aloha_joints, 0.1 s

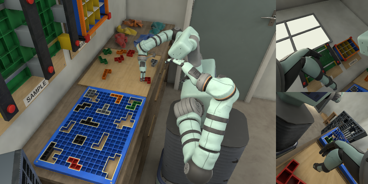R joints 88 86 -66 122 145 -70 -34, 430 -172 78, 1 1 -100, -19 98 1, 33, tips 13 17 104, 18 62 105, 4 63 105. L joints 157 133 -37 130 156 -93 80, 197 265 475, 65 -49 -58, -63 7 -77, 81, tips 13 10 103, 18 -89 104, 3 -90 105. Torso joints 121. Base. Camera 155 967 954, 20 -73 -65, -96 -27 2
[2.739, 2.322, -0.644, 2.271, 2.719, -1.615, 1.388, 1.00, 0.013, 0.010, 0.103, 0.018, -0.089, 0.104, 0.003, -0.090, 0.105, 1.544, 1.497, -1.151, 2.124, 2.533, -1.224, -0.586, 0.41, 0.013, 0.017, 0.104, 0.018, 0.062, 0.105, 0.004, 0.063, 0.105, 0.121, 0.000, 0.000, 0.000]

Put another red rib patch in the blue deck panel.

[2.739, 2.322, -0.646, 2.272, 2.718, -1.615, 1.388, 1.00, 0.013, 0.010, 0.103, 0.018, -0.089, 0.104, 0.003, -0.090, 0.105, 1.469, 1.579, -1.132, 2.068, 2.636, -1.318, -0.754, 0.45, 0.013, 0.015, 0.104, 0.018, 0.064, 0.105, 0.004, 0.064, 0.105, 0.121, 0.000, 0.000, 0.000]
